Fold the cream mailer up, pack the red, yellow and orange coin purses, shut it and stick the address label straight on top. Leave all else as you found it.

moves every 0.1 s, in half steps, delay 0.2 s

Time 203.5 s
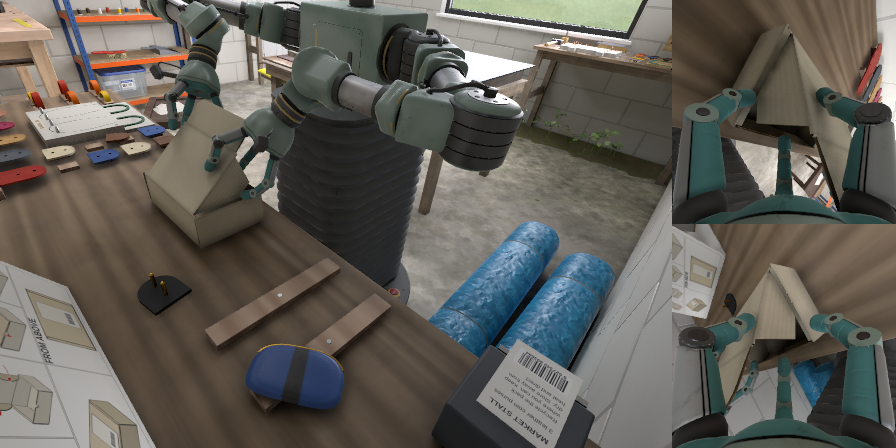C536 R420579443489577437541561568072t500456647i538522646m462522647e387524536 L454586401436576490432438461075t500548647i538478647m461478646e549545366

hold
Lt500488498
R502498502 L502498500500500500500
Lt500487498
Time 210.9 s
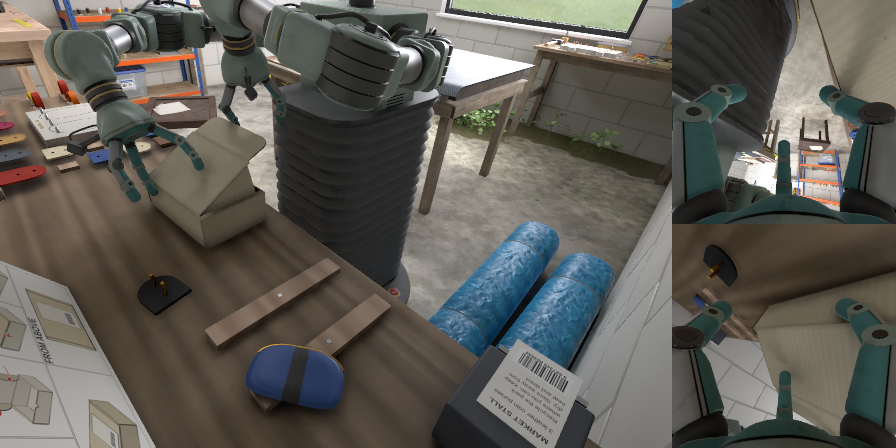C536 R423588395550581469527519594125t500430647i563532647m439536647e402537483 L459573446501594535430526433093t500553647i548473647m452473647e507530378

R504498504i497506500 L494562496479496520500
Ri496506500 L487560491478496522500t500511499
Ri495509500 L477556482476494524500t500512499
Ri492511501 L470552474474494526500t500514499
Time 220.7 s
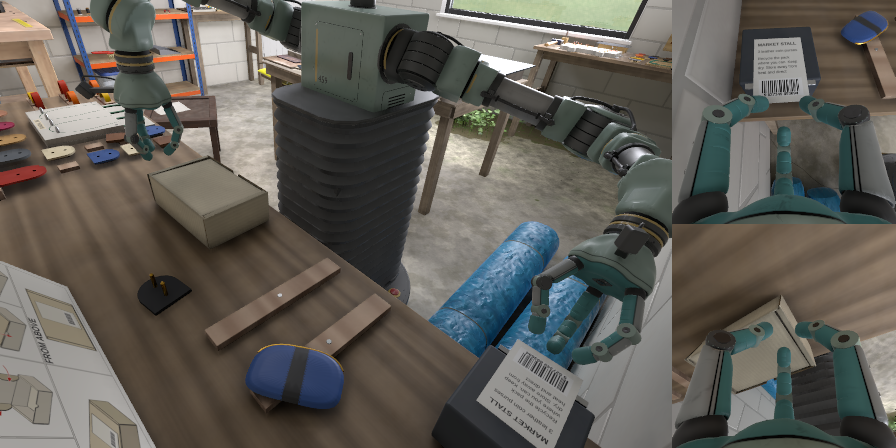C536 R411583419498600498523503597030t500477647i520512647m480511647e405510489 L571591316439560449421460546041t500529647i525486646m475486646e629561413

hold
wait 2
L489498491
L480500479498498500500
L476502474
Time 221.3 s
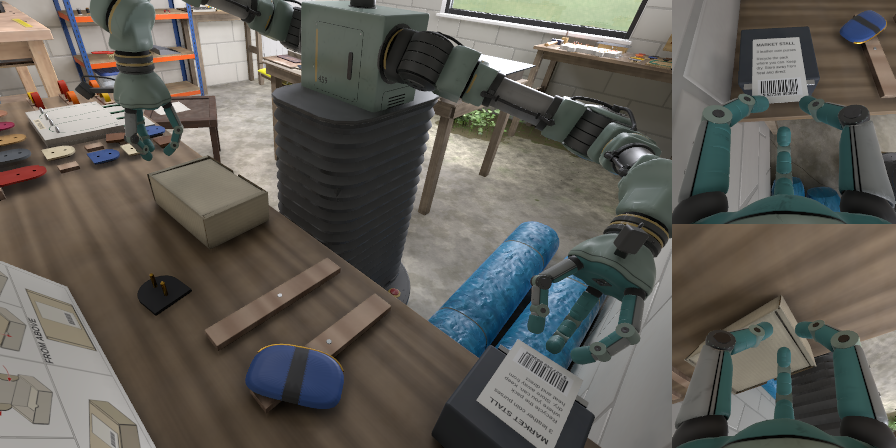C536 R412583419498600498523503597030t500477647i520512647m480511647e405510489 L570591316439560449421460547041t500529647i525486646m475486646e629560413

L478500478
L481498483
L483496487
L489496493
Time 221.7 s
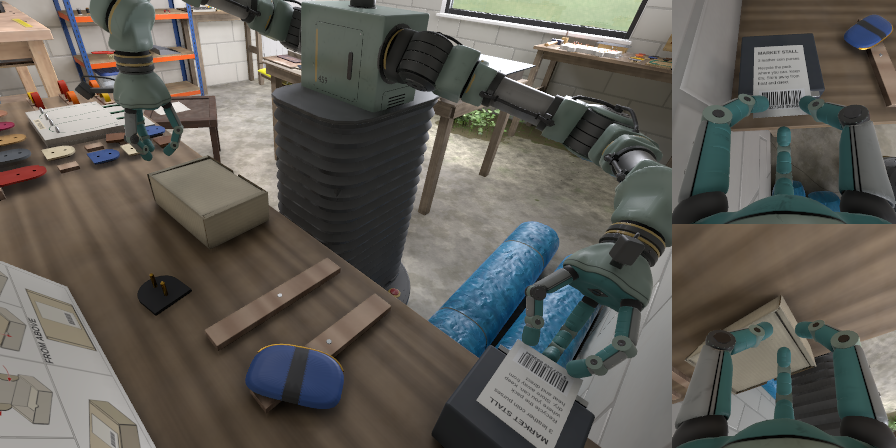C536 R411583419498600498523503597030t500477647i520512647m480511647e405510489 L566592311439560448421460547041t500529647i525486646m475486646e626559408

hold
hold
Lt500496500i497502500m503502500
Lt500495500i496502500m504502500
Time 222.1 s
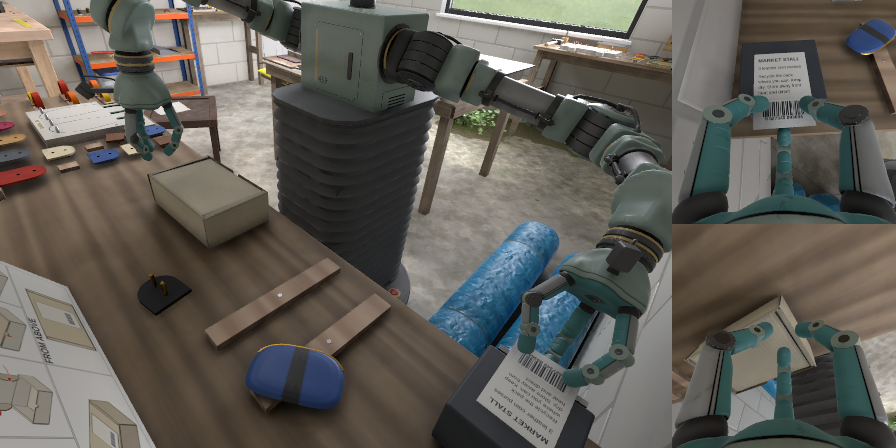C536 R412583419498600498523503597030t500477647i520512647m480511647e405510489 L565592309439560448421460547041t500528647i525486646m475486646e625558407

Lt500495500i496502500m504502500
Lt500495500i496502500m504502500
Lt500495500i496502500m504502500
Lt500495500i496502500m504502500
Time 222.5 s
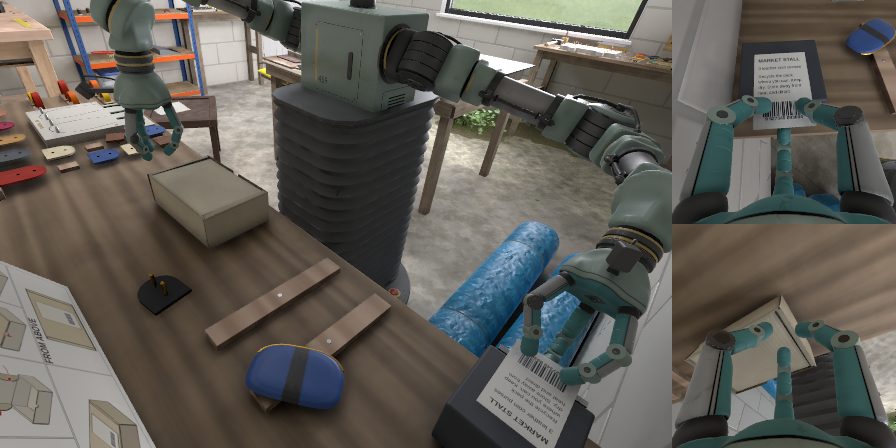C536 R411583419498600498523503597030t500477647i520512647m480511647e405510489 L565592309439560448421460547031t500523647i521488647m479488646e625558407

Lt500495500i496503500m504503500
Lt500495500i496503500m504503500
Lt500495500i496503500m504503500
Lt500495500i495502500m504502500
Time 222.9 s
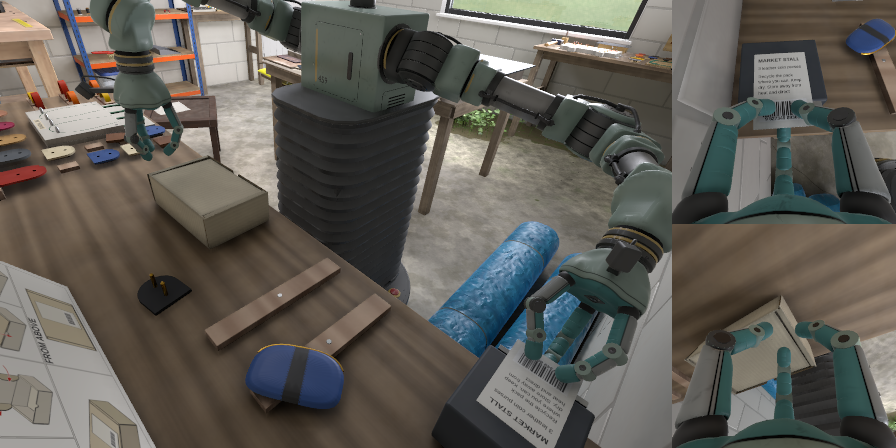C536 R411583419498600498523503597030t500477647i520512647m480511647e405510489 L565592309439560448421460547018t500516647i516491647m484491647e625558407

Lt500495500i495502500m504502500
Lt500495500i495502500m504502500
Lt500495500i495503500m504503500
Lt500495500i495503500m505503500
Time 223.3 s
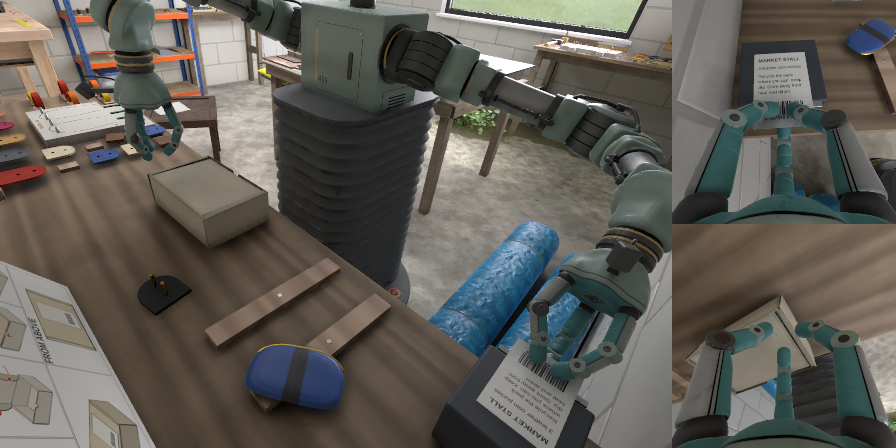C536 R411583419498600498523503597030t500477647i520512647m480511647e405510489 L565592309439560448421460547009t500510647i511493647m488493647e625558407

Lt500495499i494503499m500500499
Lt500497499i496502499m503502499
Lt500494496i493504495m509505495
Lt500490494i487507491m516509491
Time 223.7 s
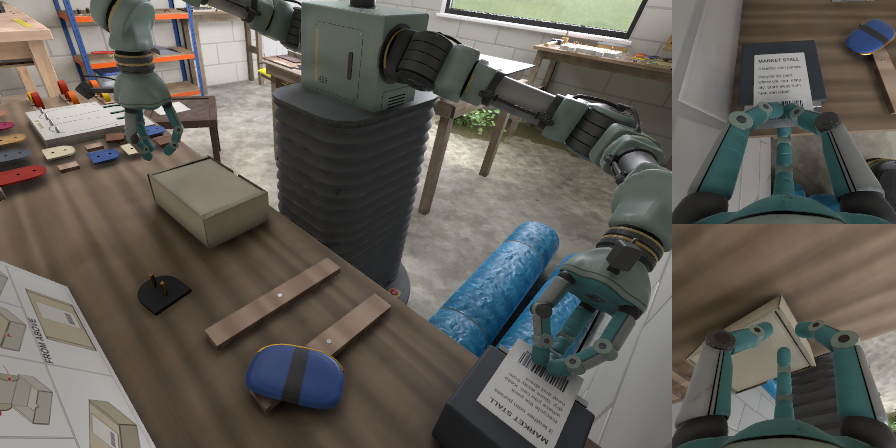C536 R411583419498600497523503597030t500477647i520512647m480511647e405510489 L565592310439560448421460547004t500507647i508496648m487493648e625558407

Lt500486492i483509488m520511488
hold
L500498502
L500490502504500498500
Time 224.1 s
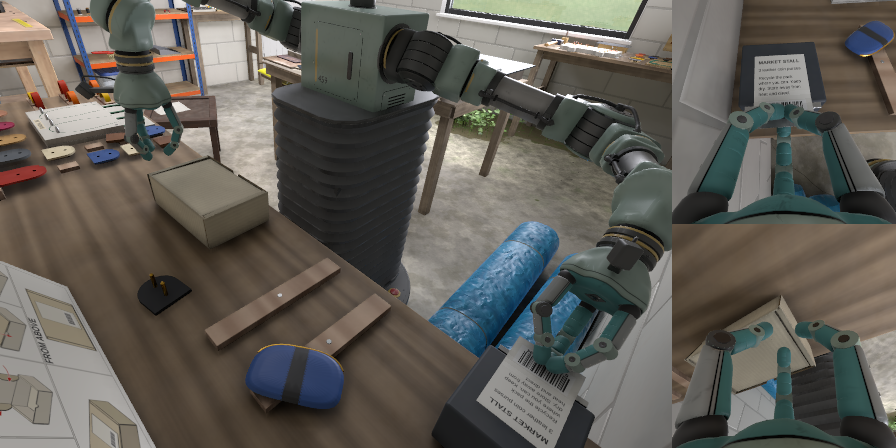C536 R411583419498600497523503597030t500477647i520512647m480511647e405510489 L565591309439559448421460547000t500507646i506497646m491494647e625558407

L498478500506500496500e493488487
L498468498506500494500e491484483
L496458498504500494500t500488493i485508490e491482483
R500496504500500500500 L496444498504500494500t500490494i488507492m512508492e488478479
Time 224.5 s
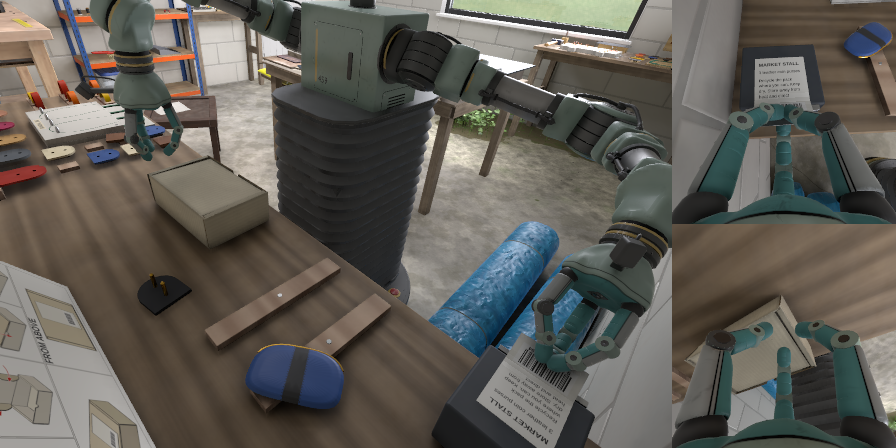C536 R411583418498600498523503597030t500477647i520512647m480511647e405510489 L564588309440562450420460546000t500506646i506497646m493495646e625557405

R500498504 L496434498505500492500t500491495i489506493m511507493
L494424496507500491500i490506494m509506494
L492418497507500491500
L490414495505500492500
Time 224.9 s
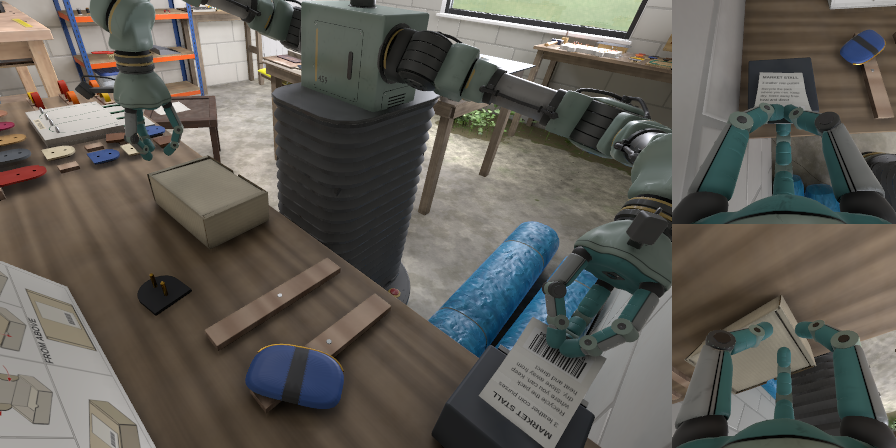C536 R412583419498600498523503597030t500477647i520512647m480511647e405510489 L564579308443566451419462545000t500506646i506497646m493495646e623552402

L490416495505500492500
L494442498
hold
hold
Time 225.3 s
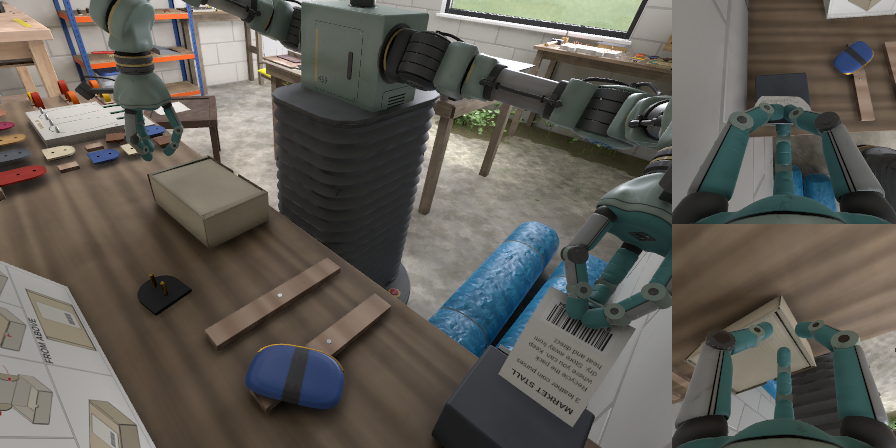C536 R411583419498600498523503597030t500477647i520512647m480511647e405510489 L562565307446570454417465543000t500506646i506497646m493495646e619546396

L500496502
hold
L493496509
L464496533502500500500
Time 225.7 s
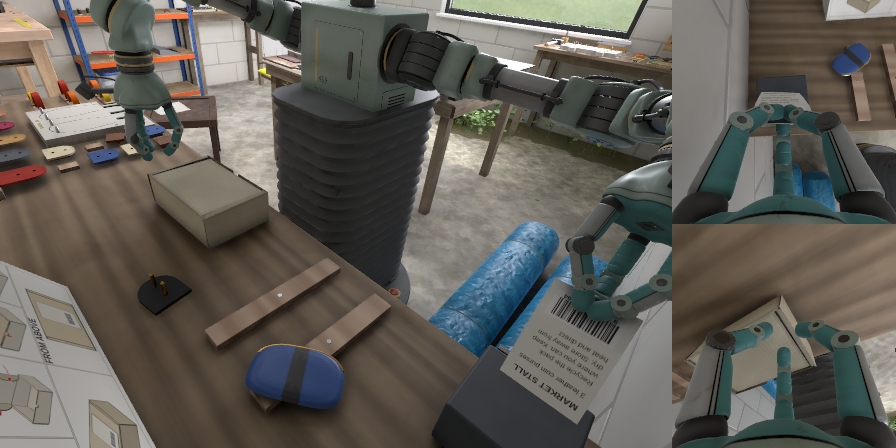C536 R412583419498600498523503597030t500477647i520512647m480511647e405510489 L562564307446571454417465543000t500506646i506497646m493495646e619546396

L433498561e504508506
L408498581502498500500e504510506
L401500588502498500500e500504500
L399498588504498498500e493498492
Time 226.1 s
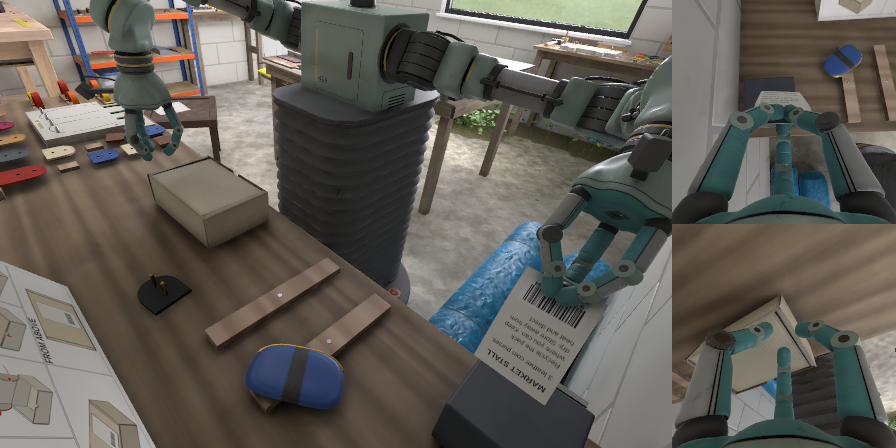C536 R411583419498600498523503597030t500477647i520512647m480511647e405510489 L553565315447571455417465542000t500506646i506497646m493495646e620547397

L401500588504498498500
L401498588504498500500
L401500588504498500500
L401500588504498500500
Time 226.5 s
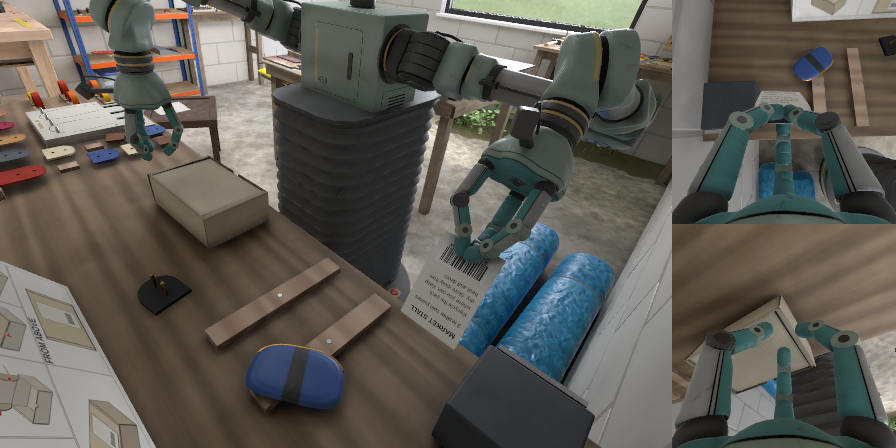C536 R411583419498600498523503597030t500477647i520512647m480511647e405510489 L534565330448573455416465540000t500506646i506497646m493495646e619546396

L401500588504498500500
L401500588504498500500
L400498586504498500500
L400500586504498498500
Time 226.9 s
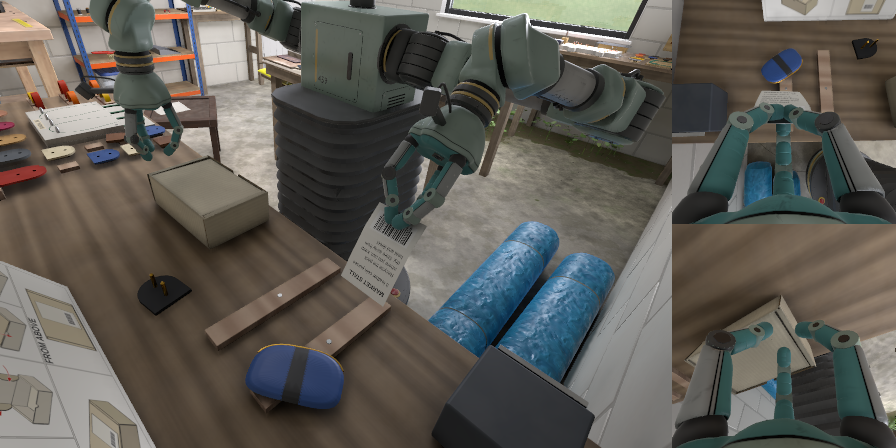C536 R411583419498600498523503597030t500477647i520512647m480511647e405510489 L516566346449574456415464538000t500506646i506497646m493495646e612541389

L400498586504498500500e409450441
L401500588504498500500e395444442
L403498588504498500500e383440447
L403500588
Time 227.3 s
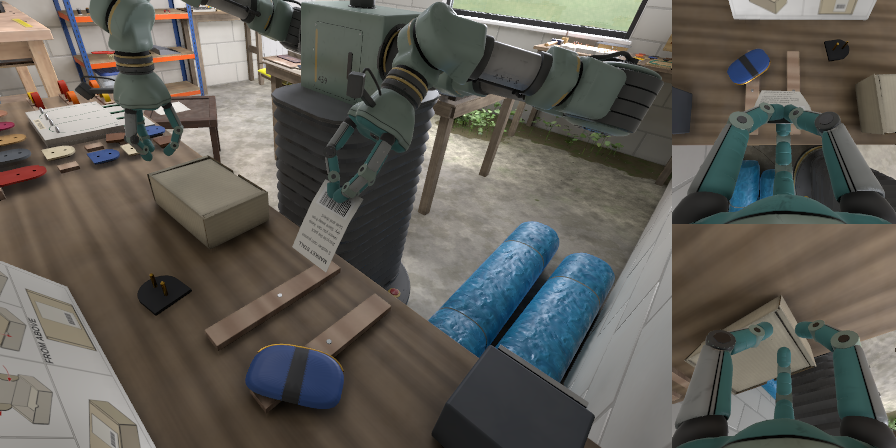C536 R411583419498600498523503597030t500477647i520512647m480511647e405510489 L498566360450575457414464536000t500506646i506497646m493495646e596533378

L401500588504498498500
L401500588
L401500588504498500500
L402500586504498500500
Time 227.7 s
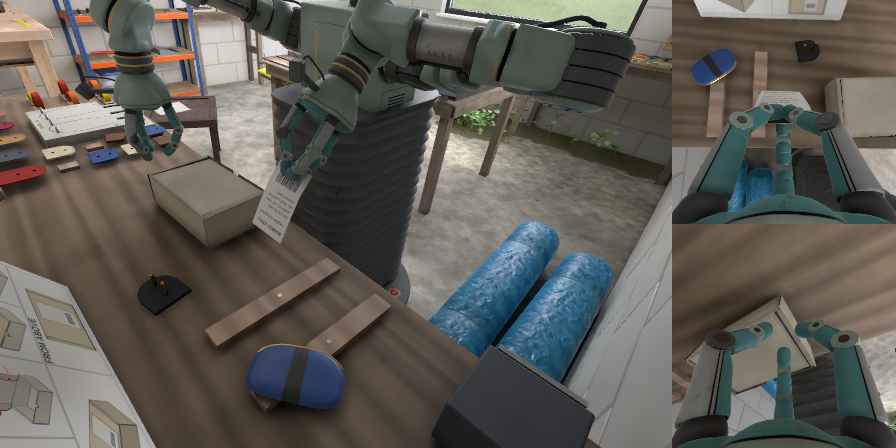C536 R411583419498600498523503597030t500477647i520512647m480511647e405510489 L478567378452577458413464534000t500506646i506497646m493495646e571523370

L400500586504498500500
L400498586504498500500e341466519
L401500588
L403500588502498500500
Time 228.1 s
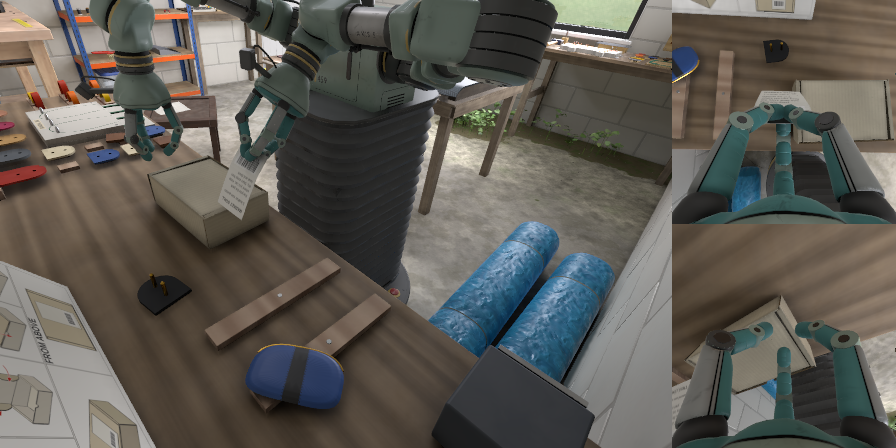C536 R411583419498600498523503597030t500477647i520512647m480511647e405509489 L462567391453578459413464532000t500506646i506497646m493495646e542516370

L403502588502498500500
L404502584504498500500
L414508577504498500500
L444526559
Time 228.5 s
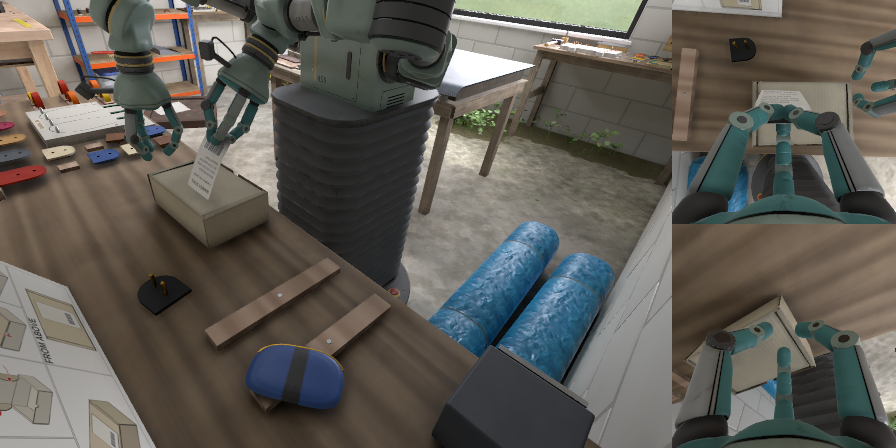C536 R411583419498600498523503597030t500477647i520512647m480511647e405509489 L442568408454579460412464530000t500506646i506497646m493495646e516512378

L477546538
L506558526
R506496498 L522560522
R519498486 L526556524
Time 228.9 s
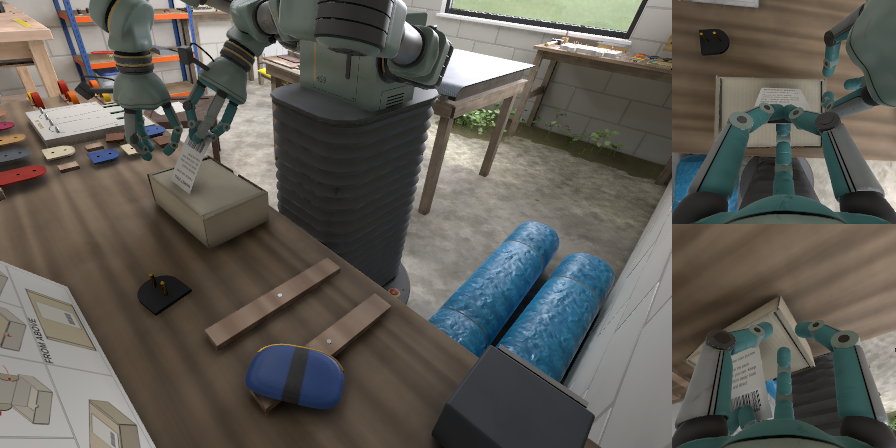C536 R411583419498600498523503597030t500477647i520512647m480511647e405509489 L437575415454579460411464529000t500506646i506497646m493495646e504516383

R534498473 L524552524
R545500462502500500500 L520544521
R547498460 L515538515
R534498473 L511524509
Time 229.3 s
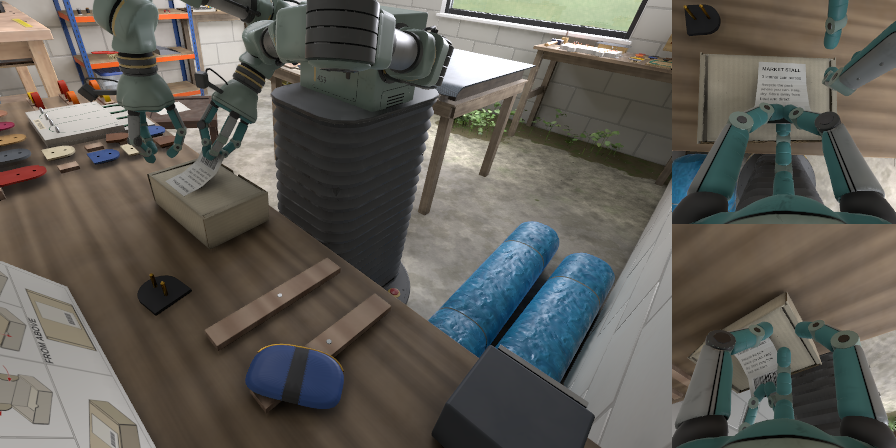C536 R417583414498600498523502597030t500477647i520512647m480511647e408510485 L441586419454579460412464529000t500506646i506497646m493495646e501521383

R517498489
hold
hold
R519508490500502500500
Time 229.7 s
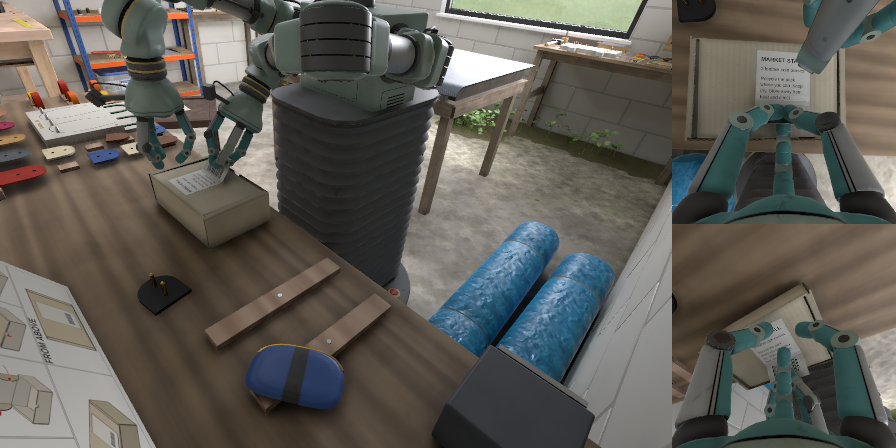C536 R420583411498600499523502597030t500477647i520512647m480511647e411510481 L442589419454579460412463529000t500506646i506497646m493495646e500523383

R536516479
R550524472500502500500
R544526476
R533528485
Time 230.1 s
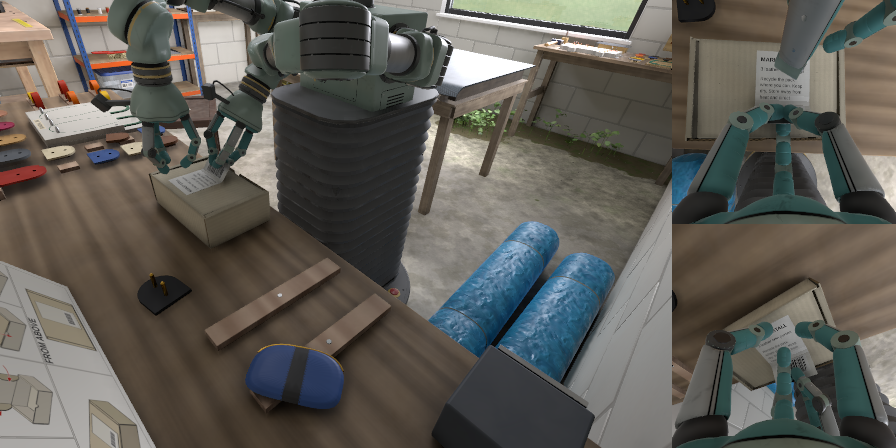C536 R425586408498600499524501597030t500477647i520512647m480511647e413512477 L442589419454579460412464530000t500506646i506497646m493495646e500523383

R520530494
R508532501
R504530504
R502520504
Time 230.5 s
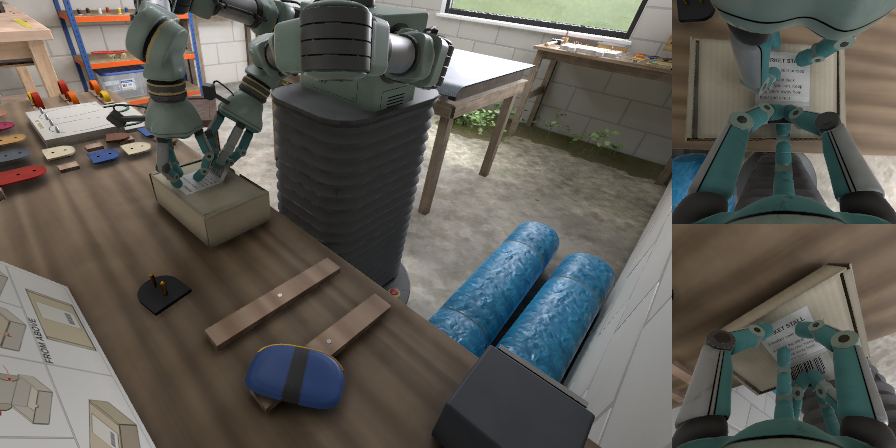C536 R429592406498600499525502597030t500477647i520512646m481511646e415516473 L442588419454579460412464530000t500506646i506497646m493495646e500523383

hold
hold
Lt500494497i492504496m507505496
Rm498500501 L500498500t500498499i497501499m502502499
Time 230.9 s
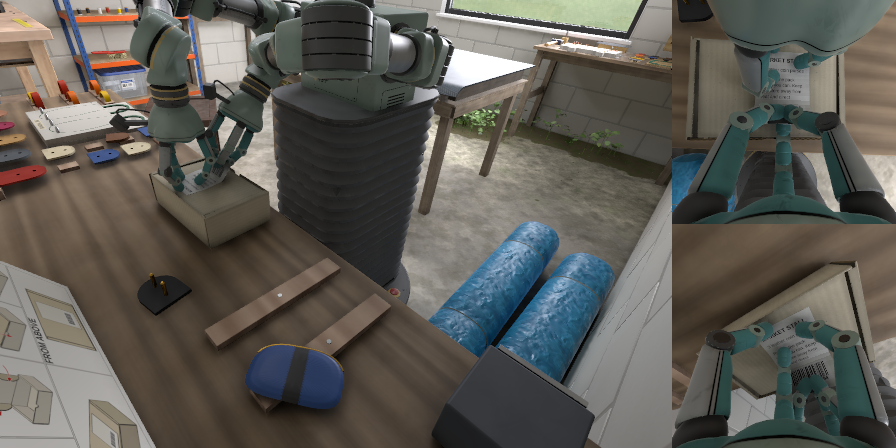C536 R429592406498600498525503597030t500477647i520512646m481511646e415516473 L442588420454579460412464530000t500506646i506497646m493495646e500523383

Rt500499500 Lt500501500i501500500m499500500
Lt500502500i502499500m498499500
Lt500503499i503498499m497498499
Lt500504499i503498499m497498499
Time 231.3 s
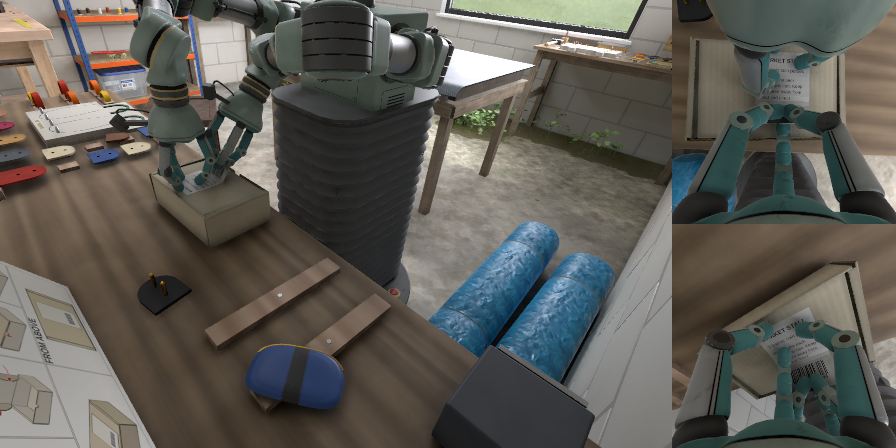C536 R429592406498600498525502597030t500477646i520512646m481511646e415516473 L442589419454579460412464530003t500508647i508496646m491494646e500523383

Ri499500501 Lt500513500i510494500m489494500
Rm497501502 Lm487494500
Li508495501m487494500
Ri499500502 Lm491497499
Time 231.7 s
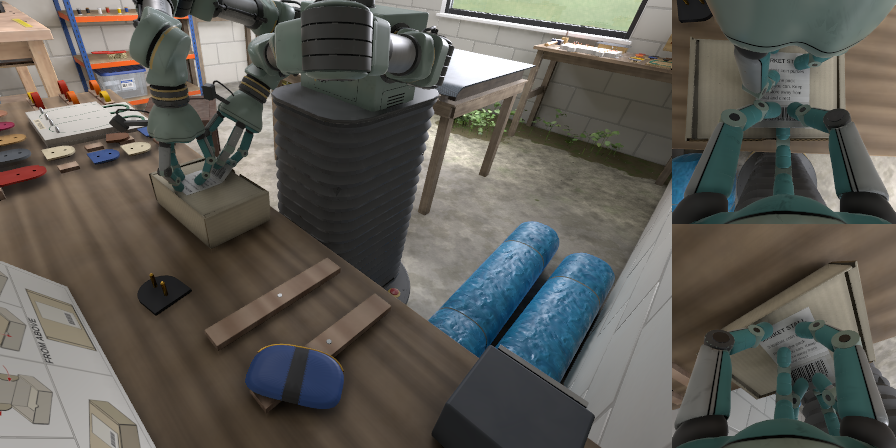C536 R429592406498600498525502597030t500477646i520512646m481511646e415516473 L442589419454579460412464529025t500520646i516491646m480487647e500523383

L504496506
R502516504 L511492511t500501500
R502516504500500498500t500500501m497501502 L520488521m497501500
Ri501500501 L526484526
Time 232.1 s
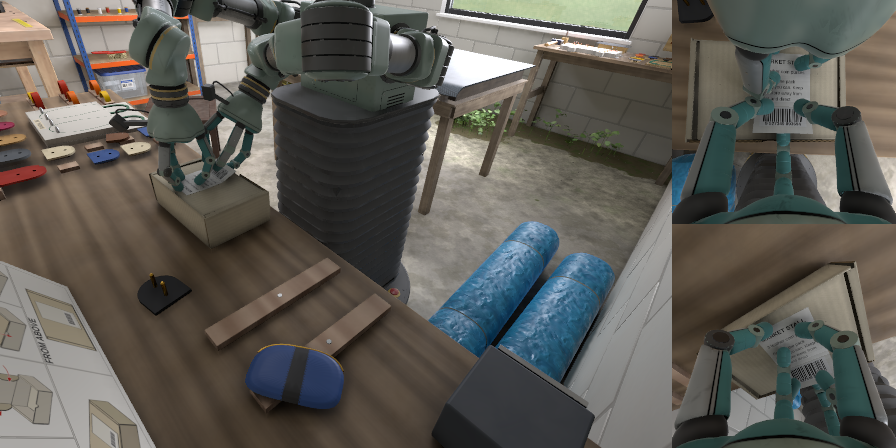C536 R429592406498600499525502597030t500477646i519511646m480512646e415516473 L442588419454579460412463529031t500522646i519489647m476486646e500523383

L532482528502500498500m498501500
L541480515506500496500m499501499
Ri504498501 L550476492511500493500m503502500
Rt500498500i505498501m499498501 L563476459519500490500m506502500
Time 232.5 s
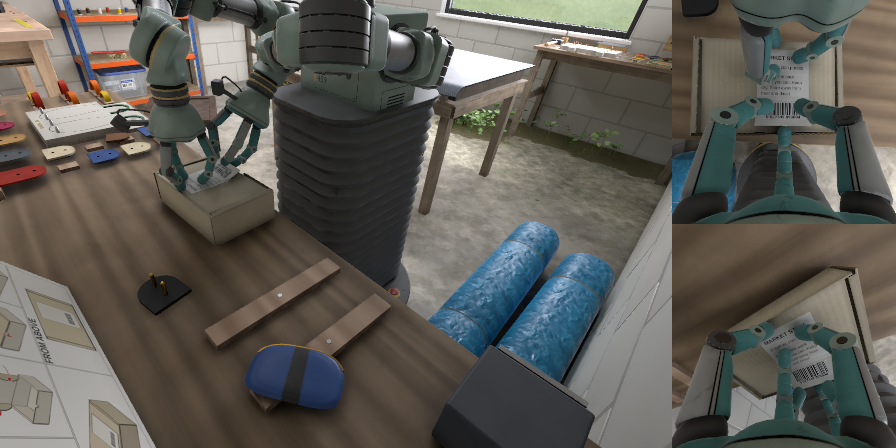C536 R430592406499600498525502597030t500478647i517512646m479513647e415516473 L448585423455580461411464529032t500522646i519489647m475487646e500521384

R498514500 L575470434525500490500
R500492504i506498501m499498501 L582466417523498490500
R505468510t500498501i506499502m499498501 L579462412521498490500
R522458524t500499501m499498501 L575460410515500493500
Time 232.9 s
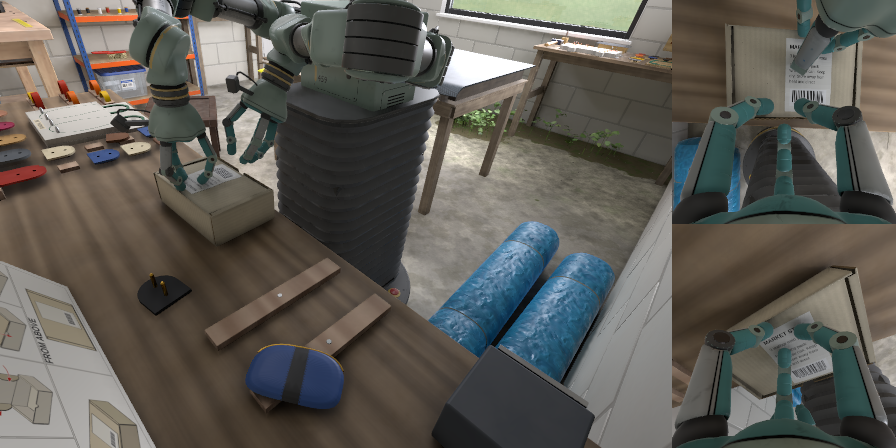C536 R430592406499600499525501597032t500476647i521510647m479512647e414516474 L461581412460587473409466524028t500522646i519489647m480489646e522522373

R539462543t500501500i499501500m501500500 L573456412514500495500
R553482556i497501499m502500499 L573454412512500495500
R551500556 L568456416510500495500
R535520541m501500499 L546470442
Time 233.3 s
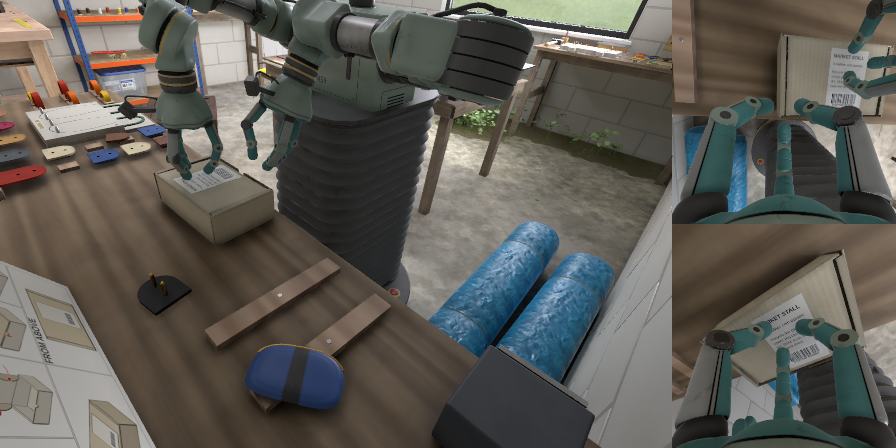C536 R437587413498600498525502597031t500477647i521511647m479511647e413510478 L475573395463591481408467520028t500522646i519489647m481489646e551523368

R520534523 L522486472504500498500
R507538509
R500534504
R500520504
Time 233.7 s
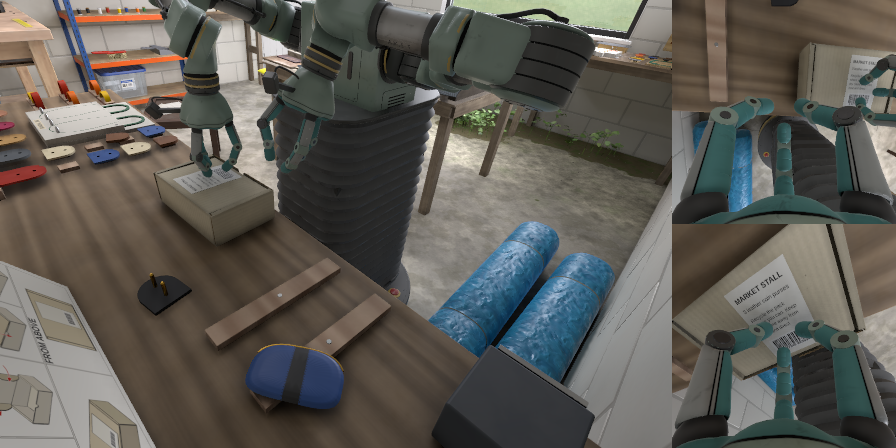C536 R440592417499600499525502597030t500477647i520511647m480511647e411512479 L479571389464592483408467520028t500522646i519489647m481489646e563524368

hold
hold
hold
Rm500501500
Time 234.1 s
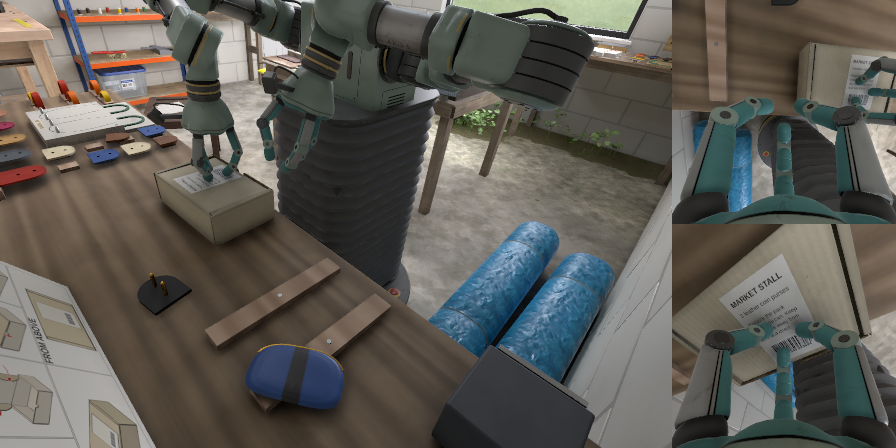C536 R440593417498600498525503597030t500477646i520512646m480511646e411513478 L479571390464592483408467520028t500522646i519489647m481489646e562524368

hold
Rt500499501 L498498502
Rm500501501
L498500500
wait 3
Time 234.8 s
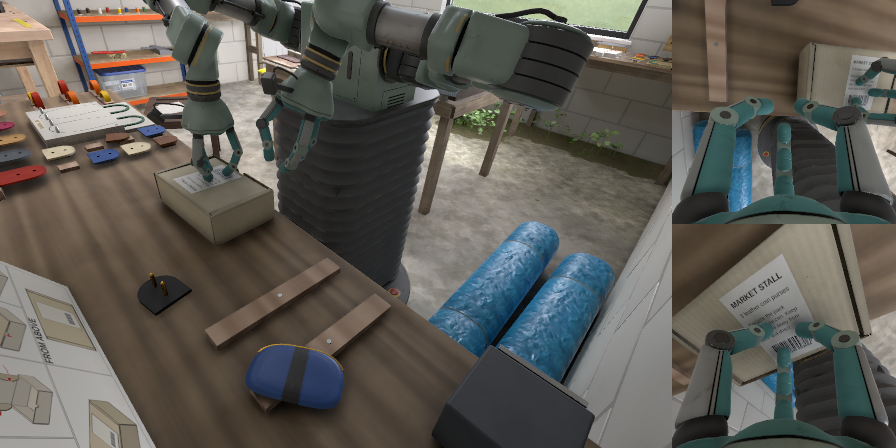C536 R440592417498600498525503597030t500477646i520512646m480511646e411513478 L479571389464592483408467520028t500522646i519489647m481489646e562524368

R498488506502500500500 Lt500505500i504497500m496498500
R495464510t500494501i503502501m496504501
R482446529498500500500t500493500i504502500m495504500 Lt500512500i511494500m489494500
R468440551492500499500t500497500i503502500m497501500 Lt500504500i504498500m496498500
R450450576488500499500t500493499i508505499m492504499 Lt500509500i509495500m491495500
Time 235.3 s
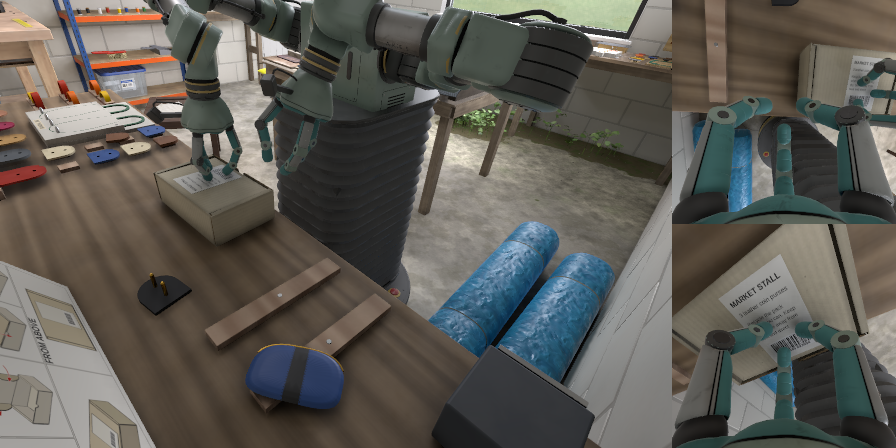C536 R440590417498600498525502597035t500474647i521512647m479513647e411510481 L479572389464592483408467520036t500527646i522487647m478487646e562524368

R437458589486500497500t500498500i504502500m497501500 L500496506t500514500i513493500m487492500
R431464598486500497500t500490500i510506500m491505500 Lt500516500i515492500m486491500
R431466598486500497500t500497500i503502500m497502500
R431466598486500499500t500490500i509505500m490505500 Li505497500
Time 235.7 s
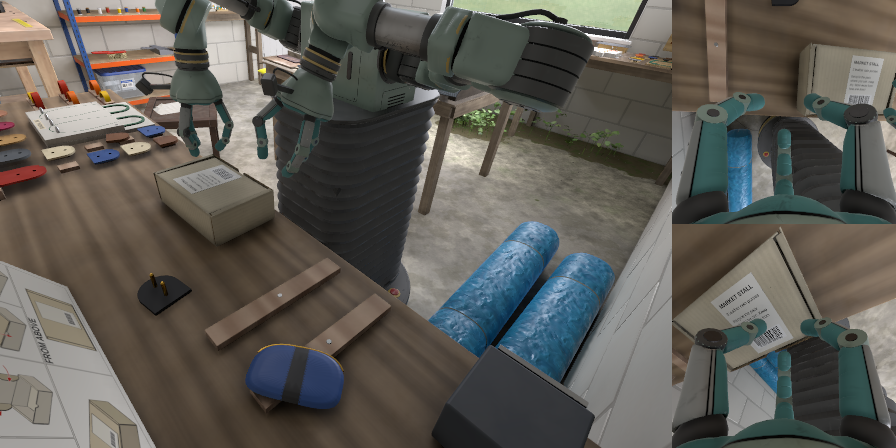C536 R430581430499600491525509596048t500468647i527516646m473516647e400505501 L479571389464592483408467520063t500540647i534480647m466481647e562524368

R435466593486500499500t500488500i511506500m489506500
R455476566
R479488534
hold
